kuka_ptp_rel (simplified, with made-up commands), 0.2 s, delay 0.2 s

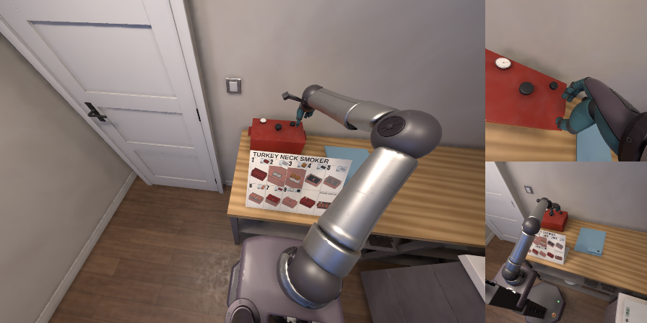R joints 28 47 44 74 -59 42 46, 721 -35 250, 0 1 -100, 97 -24 0, 43, tips 15 18 124, 24 75 126, 7 76 125, -10 40 66, -21 39 59. Torso joints 794. Base. Camera 17 163 792, 60 8 -80, 13 -99 0

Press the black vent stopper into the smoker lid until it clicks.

END
